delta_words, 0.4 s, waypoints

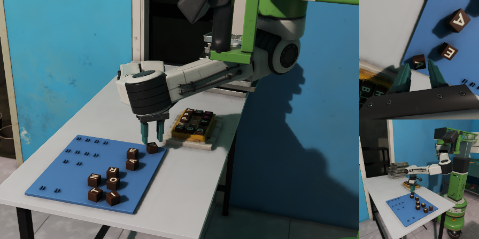R -59 751 1366, 0 100 0, -92 0 -39, 40. Base. Camera 811, 2 45 90, 100 -4 0

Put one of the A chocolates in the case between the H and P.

R down 20 tipaway 0
